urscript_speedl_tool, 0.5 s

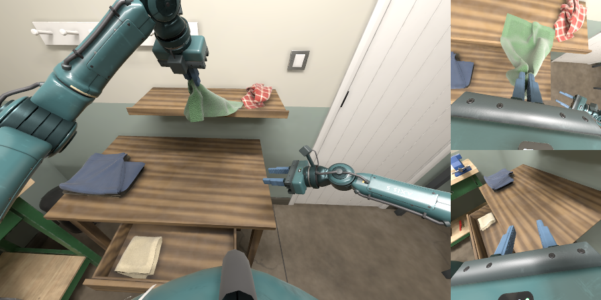R 155 446 389, -76 48 44, 51 1 86, 44. L -88 153 485, 12 83 55, 98 -1 -21, 6. Base. Head 3 40. Camera 1433, 0 64 77, 100 0 0

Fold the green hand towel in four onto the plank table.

speedl(in_tool([0.000, 0.000, 0.000, 0.00, 0.00, 0.00]), a=5) # right
rq_move(152) # right
speedl(in_tool([-0.104, 0.008, 0.045, 0.01, -0.30, 0.01]), a=5) # left
rq_move(245) # left
set_base([0.000, 0.000, 0.000])
set_head([0.00, 0.00])
